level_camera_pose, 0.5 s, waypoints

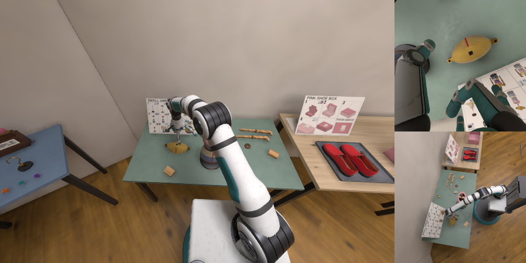R -120 717 601, 5 100 -5, -4 5 100, 158, tips 0 -84 147, -20 7 93, 49 68 147, -69 95 129, -112 -36 129. Base. Camera 897, 0 76 65, 100 0 0
R470679400505600495496505600158t500500500i500500500m500500500r500500500l500500500 B500500500

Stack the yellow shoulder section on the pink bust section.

R460701399500600500514500599158t500500499i501500501l500500501
